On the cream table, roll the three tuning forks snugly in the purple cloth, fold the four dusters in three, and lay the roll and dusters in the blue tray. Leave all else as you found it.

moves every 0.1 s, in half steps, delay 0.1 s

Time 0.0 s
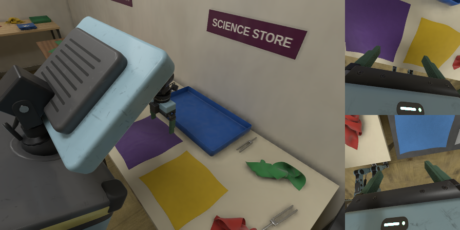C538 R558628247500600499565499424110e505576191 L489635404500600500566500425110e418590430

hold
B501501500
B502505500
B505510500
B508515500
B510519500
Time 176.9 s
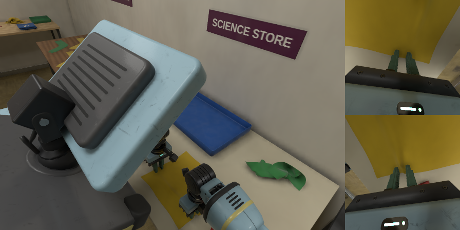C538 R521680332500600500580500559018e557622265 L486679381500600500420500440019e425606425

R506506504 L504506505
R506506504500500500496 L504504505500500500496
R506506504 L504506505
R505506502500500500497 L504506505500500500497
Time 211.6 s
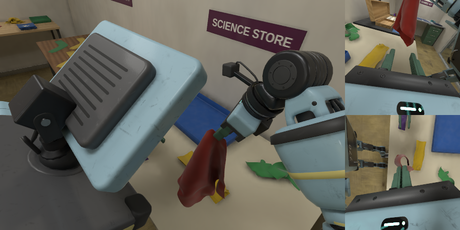C538 R527582333467590529555493583002e558581260 L487638378564518425424500435039e376626425

R500500500500474489500e494480507 L505502492
R500498500500474489500e493478505 L505500492
R500498500500472489500 L506500493
R498498501500472489500e492478507 L506502493
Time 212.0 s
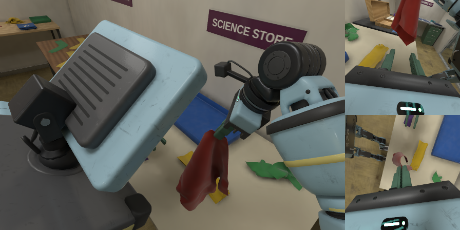C538 R527582333470593522534489593002e556577262 L489638376564518425424500435039e377626425

R498498501500472489500e491474499 L506502493
R499498498500474489500e491474499 L506500493
R502498499500474489500e490474502 L506500493
R500498500502476489500 L506502493
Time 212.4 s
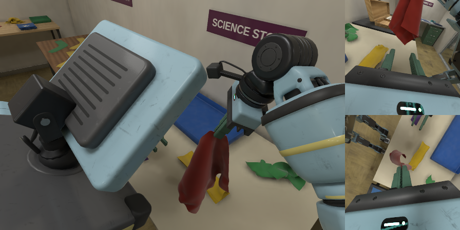C538 R526581333473595517516487598002e554572262 L490639375564518426424500435039e379627426

R500500500502476489500 L504502494
R500500500499476487500e492484507 L504500494
R500498500499476485500e488474502 L504500494
R500496500500476483500 L506500493
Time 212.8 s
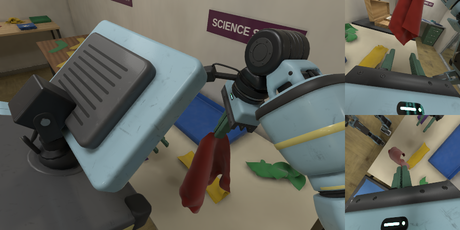C538 R527581333479597513497486599002e553568263 L491639374564518426424500435039e380627426

R500498500500474483500 L506500493
R500500500501472485500 L506502493
R500500500501472485500e494490507 L506502493
R500498500501474485500e490480497 L506500493
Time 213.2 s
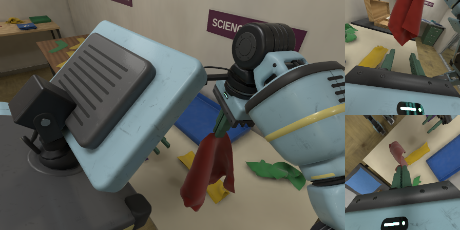C538 R527581333488599510476487596002e552566265 L492639373564518426424500435039e381628426

R500498500502474482500e489476494 L505500492
R500498500502474484500 L503500492
R500498500501476485500 L504500494
R500498500499476485500 L507500495
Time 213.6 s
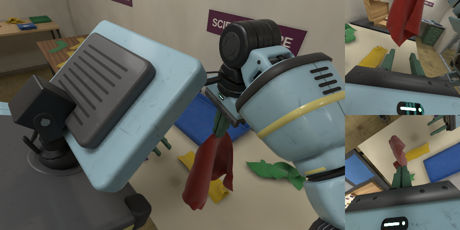C538 R527580333498600510457491590002e550563265 L493639371564518426424500435039e383628426

R500498500501476485500 L507502495
R500500500501480487500e497494499 L504500494
R500500500500482489500 L504500494
R500498500501482491500
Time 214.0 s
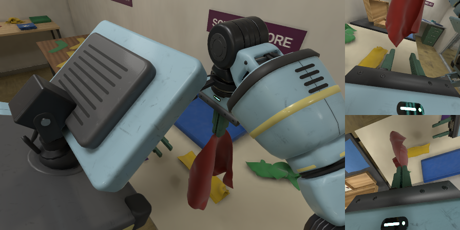C538 R526580333508599510441496580002e549562266 L495639370564518426424500435039e384628426

R500500500501484491500 L503500497
R500500500499488492500 L503500497
R500500500500490494500
hold
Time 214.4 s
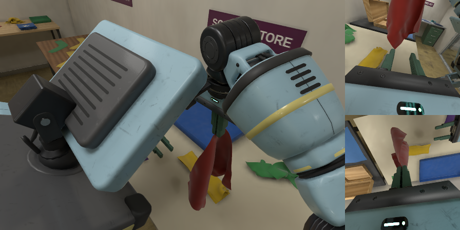C538 R526580333512599511433500574002e549562266 L495639369564518426424500435039e385629426

hold
hold
hold
hold
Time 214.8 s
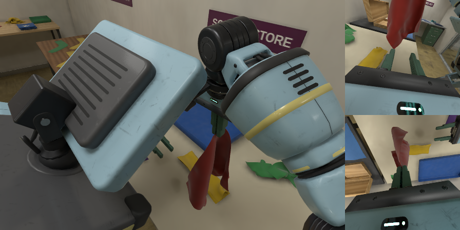C538 R527580333513599512432500574002e549562266 L495639369564518426424500435039e385629426

hold
hold
hold
hold
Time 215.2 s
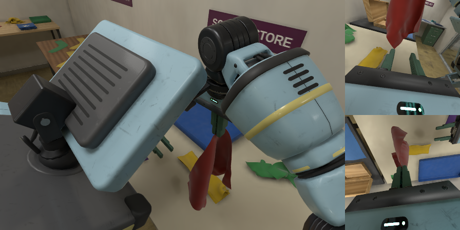C538 R527580333513599512432500574002e549562266 L495639369564518426424500435039e385629426

hold
hold
hold
hold
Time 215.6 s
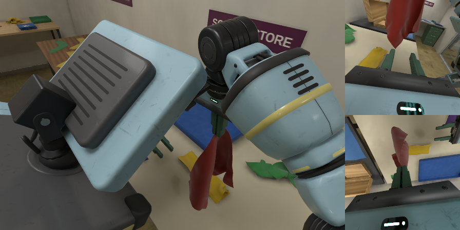C538 R527580333513599512432500574002e549562266 L495639369564518426424500435039e385629426

hold
hold
hold
hold
hold
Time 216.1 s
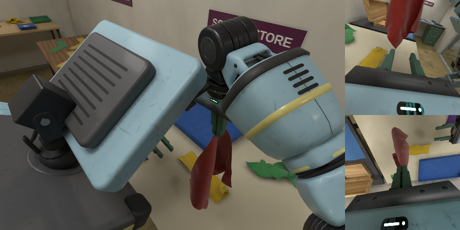C538 R527580333513599512432500574002e549562266 L495639369564518426424500435039e385629426

hold
hold
hold
hold
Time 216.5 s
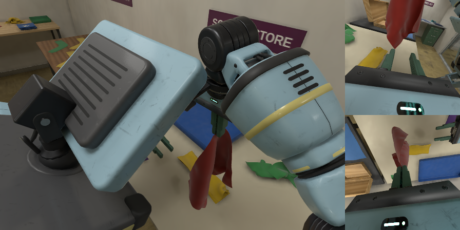C538 R527580333513599512432500574002e549562266 L495639369564518426424500435039e385629426

hold
hold
hold
hold
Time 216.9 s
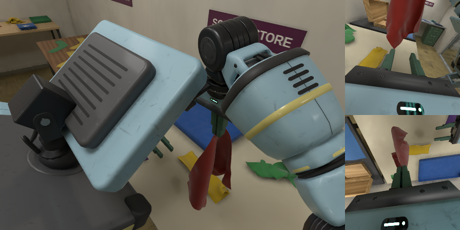C538 R527580333513599512432500574002e549562266 L495639369564518426424500435039e385629426

hold
hold
hold
hold
L507496484499508498500
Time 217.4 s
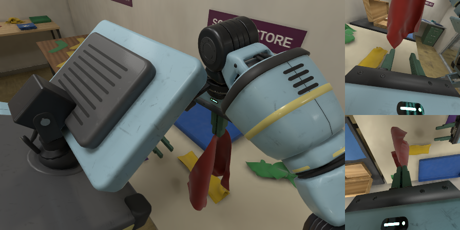C538 R527580333513599512432500574002e549562266 L495639369564518426424500435039e385629426

L515492471499516498500
L523488459498520501500
L524488452498522501500
L527486447499526498500e573506495
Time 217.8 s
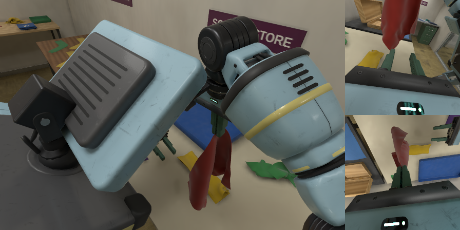C538 R527580333513599511432500574002e549562266 L499637362555517418417499444039e396631426

L528486444499528498500e581504493
L528484444497528499500e581504488
L529484446497526499500
L526484449499524498500
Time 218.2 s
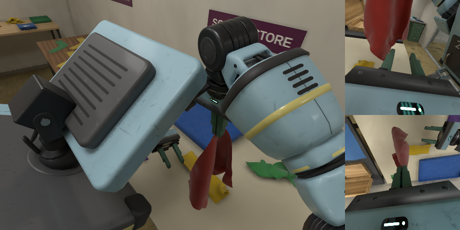C538 R527580333513599511432500574002e549562266 L506634349536514408407500464039e413632423

L523488453500522500500
L518490463500518500500
L515492473500514500500
L508496486
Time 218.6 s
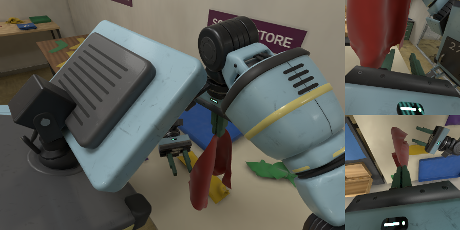C538 R527580333513599511432500574002e549562266 L509632342523514404403500476039e425633419

L502498495
hold
hold
L502502493
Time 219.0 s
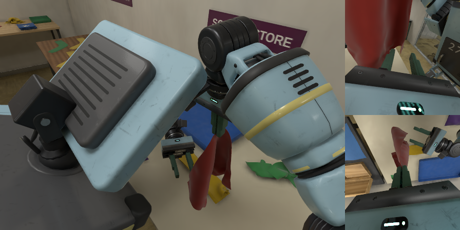C538 R526580333513599512432500574002e549562266 L510631340522514403402500478039e426633418

L504504481e509500496
L505506474e513498495
L508506471497500499497e514502492
L507506469e515506490
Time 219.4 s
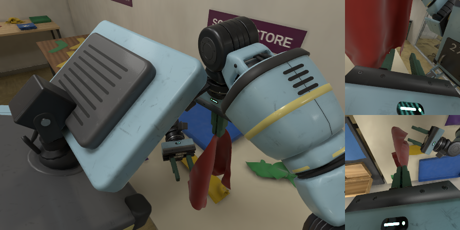C538 R527580333513599512432500574002e549562266 L511632336522514403402500478037e429633417

L506508470e514508491
L503506475
L504504481
L503502490
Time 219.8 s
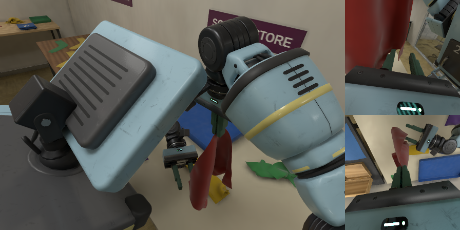C538 R527580333513599511432500574002e549562266 L512633330522513403402500478036e431634416

hold
hold
L500500500500500500494
hold
L500500500500500500494
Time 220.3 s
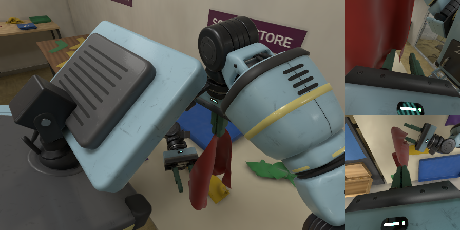C538 R527580333513599512432500574002e549562266 L512634330522513403402500478030e431634415

L501500502500500500494
hold
L500500500500500500494
hold
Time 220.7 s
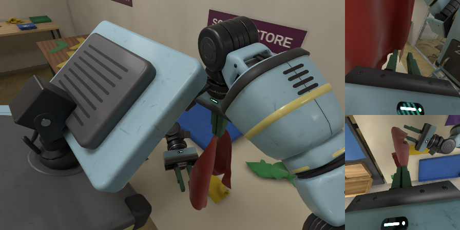C538 R527580333513599512432500574002e549562266 L513634330522513403402500478018e431634415

L500500500500500500494
hold
L500500500500500500496
hold
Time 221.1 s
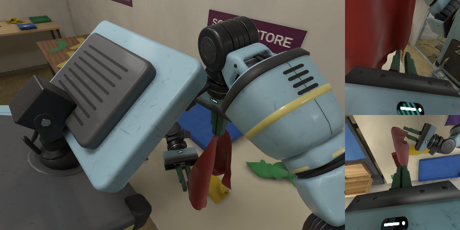C538 R527580333513599512432500574002e549562266 L513634330522513403402500478007e431634415

L500500500500500500497
hold
hold
hold
L500500500500500500497
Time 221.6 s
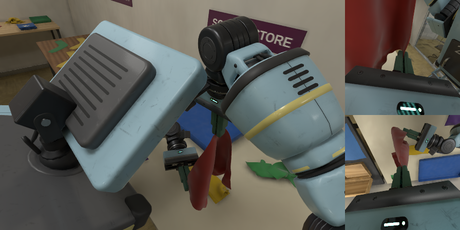C538 R527580333513599512432500574002e549562266 L513634330522513403402500478002e431634415

hold
hold
R499500496500506500500 L492496507506498504504
R500500494501514502500 L485492517513496506500
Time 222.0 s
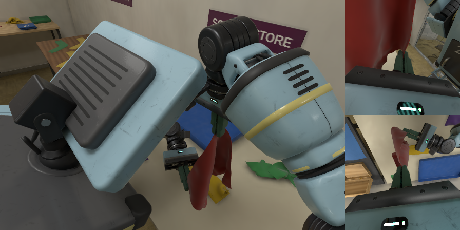C538 R527580333513599511433500574002e549562266 L512634330522514403402500478002e431633416

R499502492499522503500 L480488525518494508500
R499504492499528503500e496490491 L476488526523494510500
R498504490500530504500 L475486529524494512500
R498502490501530504500 L474484532526494512500
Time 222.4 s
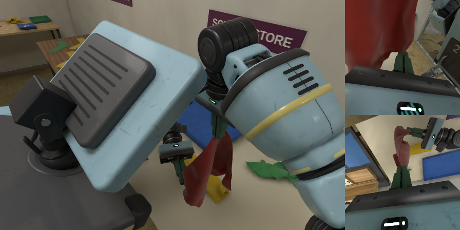C538 R526581331513599509447499585002e549561264 L508631335525529408404497473002e426621422

R498506490501532504500 L474484532526494512500
R496506491500532504500 L474484532526494512500e476424520
R495508491500532504500 L473484530525494514500
R495508493499532503500 L475482529527494513500
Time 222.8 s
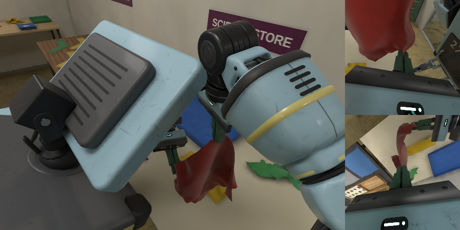C538 R526582329511599507468497595002e549560263 L502628342526548416406494468002e421606427

R495510493501532502500e498492490 L475482531526494512500
R495514491501532504500e499494487 L475482531526494512500
R495516491500532504500e500498489 L477482530526494512500
R493518492500534504500 L477484528527494513500
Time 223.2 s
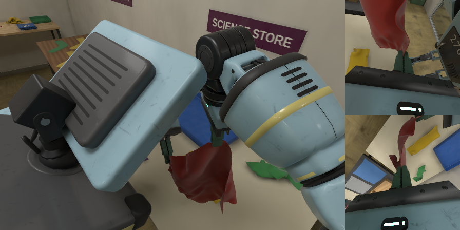C538 R524585328510599504492497600002e548559261 L497624348524565428408493462002e417593427

R493518494501534504500 L477482528527494513500
R492520495501532504500 L478482528527492513500
R492522495500532504500 L478482528527492513500
R490524495500534504500 L480482527526494512500
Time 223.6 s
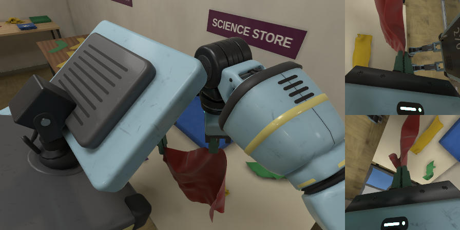C538 R523589326508600502519496598002e549560260 L491619355520581446411492455002e415582426

R490526495500534504500e501498491 L480484527526494512500
R488526496501532504500 L481484524527494513500
R489526498501532504500 L483484524527494513500
R489528498500530504500 L483484522526492512500e500456483
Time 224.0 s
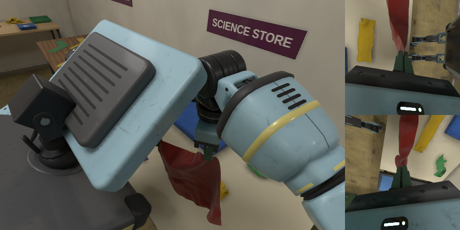C538 R520594325506600501540497591002e549560258 L488616360515591461414493450002e415573423

R489530500500530504500 L484484521526492512500e501454480
R487530501501532504500 L484484521526494512500e507458478
R485530499501532504500 L486484520526494512500
R484532502501532504500 L486484520524494512500e515478483
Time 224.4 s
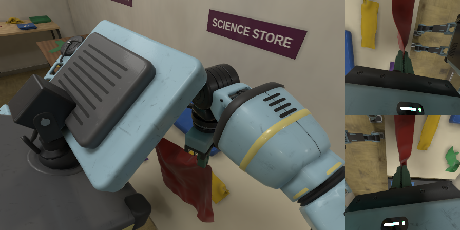C538 R517602325503600500563498578002e550561258 L484612365508598482417497444002e416564419

R484530504500528504500 L487486518523494510500e519490488
R486528503500526504500 L489488515521494509500
R488522502501522504500e507516508 L492490512518496508500
R492516501501516502500e510520509 L495492508513496506500
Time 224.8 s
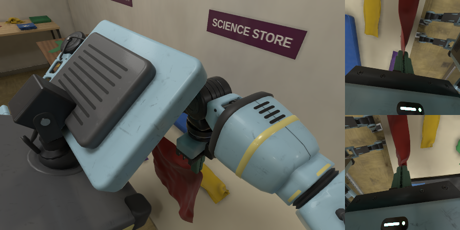C538 R515607326501600500576500565002e550562259 L482610368502600496420499440002e419561416

R496510500 L498496505508498503500
hold
hold
hold
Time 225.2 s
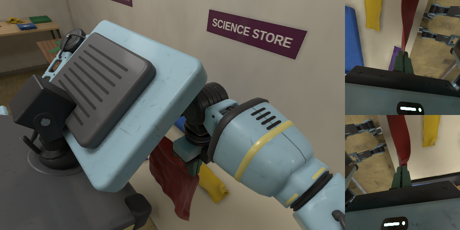C538 R514609326500600500579500561002e551564260 L481609369500600501420500440002e420560415

R500500500500502500500
hold
hold
hold
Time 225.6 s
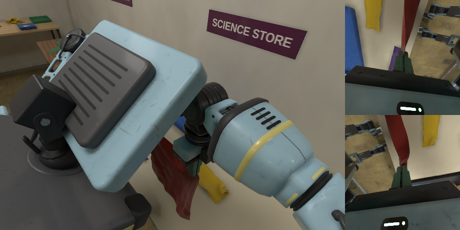C538 R514609326500600500579500561002e551564260 L481609369500600501420500440002e420560415

hold
hold
hold
hold
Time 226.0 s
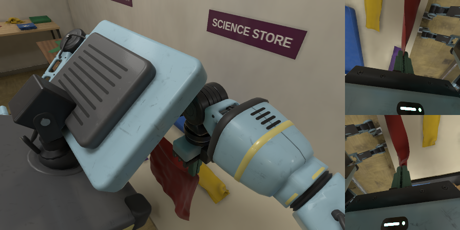C538 R514609326500600500579500561002e551564260 L481609369500600501420500440002e420560415

hold
hold
hold
hold
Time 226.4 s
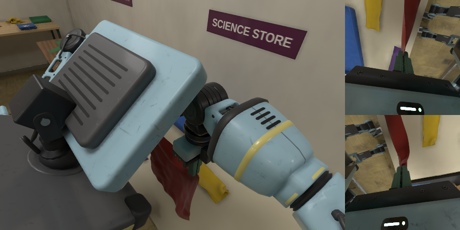C538 R514609326500600500579500561002e551564260 L481609369500600501420500440002e420560415

hold
hold
hold
hold
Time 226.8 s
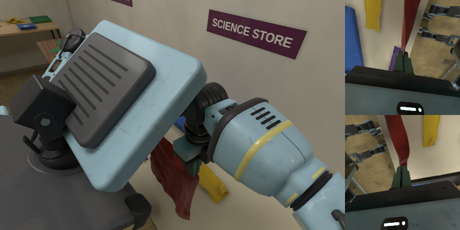C538 R514609326500600500579500561002e551564260 L481609369500600501420500440002e420560415

hold
hold
hold
hold
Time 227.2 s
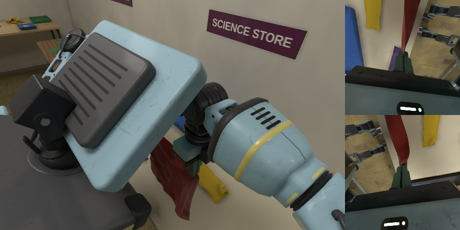C538 R514609326500600500579500561002e551564260 L481609369500600501420500440002e420560415

hold
hold
hold
hold
hold
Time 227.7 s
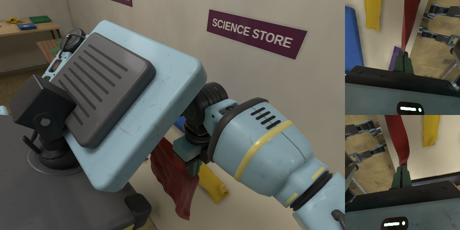C538 R514609326500600500579500561002e551564260 L481609369500600501420500440002e420560415

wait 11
R502500499 L498500501
R503500497 L497500503
R505500496 L498500505
R504500494 L498500505
R504500494 L498500505
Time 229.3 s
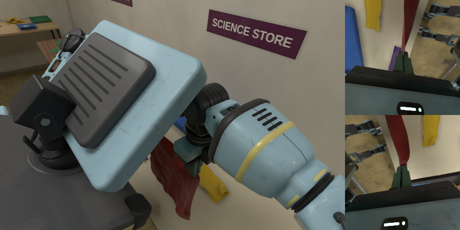C538 R514609325500600500579500561002e551564259 L481609370500600501420500440002e419560415

L495500504
R503498497 L495500504
R504500494 L496500506
R504500494 L498500505
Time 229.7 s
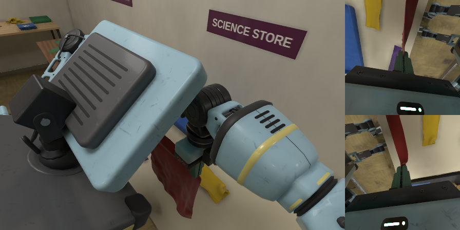C538 R515609325500600500579500561002e552565258 L480609371500600501420500440002e418561416

R504500494 L497500503
R500500500 L500500500
hold
hold
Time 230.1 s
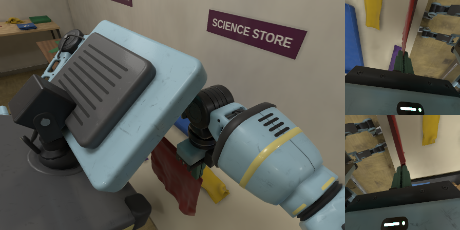C538 R515609324500600500579500561002e552565258 L480609371500600500420500440002e418561416

hold
hold
hold
hold
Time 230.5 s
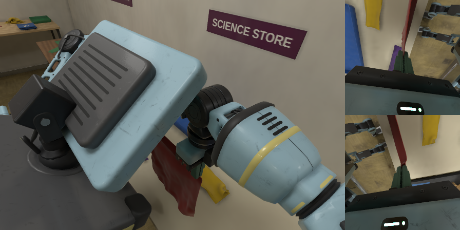C538 R515609324500600500579500561002e552565258 L480609371500600501420500440002e418561416

hold
hold
hold
hold
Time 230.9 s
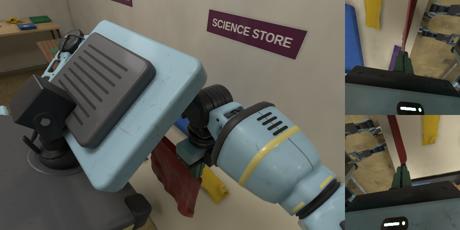C538 R515609324500600500579500561002e552565258 L480609371500600501420500440002e418561416

hold
hold
hold
hold
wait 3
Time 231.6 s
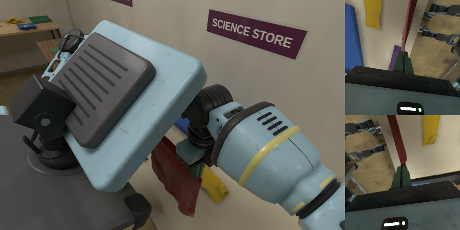C538 R515609324500600500579500561002e552565258 L480609371500600501420500440002e418561416

hold
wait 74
R500512500 L499510498
R497526499 L497520499498498501500
R497538499 L497528499
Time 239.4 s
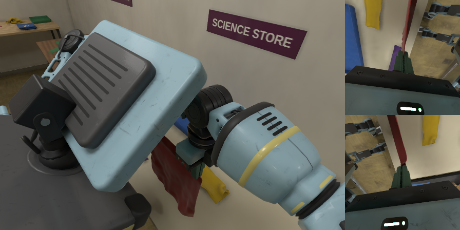C538 R515611324500600500579500561002e552566258 L479610371500600501420500440002e418562417

R498542501 L497532499
R500544500 L499536498
R503542501 L503538501
R512540508 L512536510
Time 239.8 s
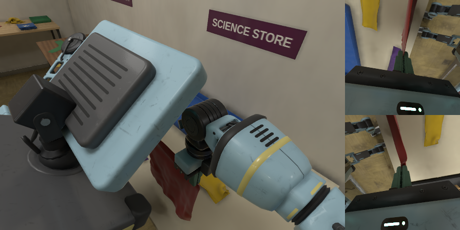C538 R515620324500600500579500561002e554570259 L479617370500600500421500439002e419566418

R524536517e506516504 L524534519
R533530524e505512507 L533530524e513514501
R536522527 L536524527e515508499
R537518529 L537518529
